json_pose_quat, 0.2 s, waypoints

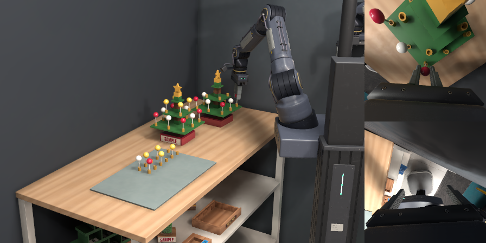R 358 -119 360, 0 0 -100, 0 -100 0, 110. L 488 387 131, -2 5 -100, 96 29 0, 23. Base. Camera -2098 464 962, 93 7 -35, 8 -100 0
{"right": {"position": [0.358, -0.119, 0.360], "rotation": [0.000, 1.000, 0.000, -0.001], "gripper": 0.110}, "left": {"position": [0.488, 0.387, 0.131], "rotation": [0.021, -0.595, -0.803, -0.014], "gripper": 0.023}, "base": [0.000, 0.000, 0.000]}

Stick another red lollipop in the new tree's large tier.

{"left": {"position": [0.489, 0.385, 0.129], "rotation": [0.023, -0.595, -0.803, -0.021], "gripper": 0.022}}
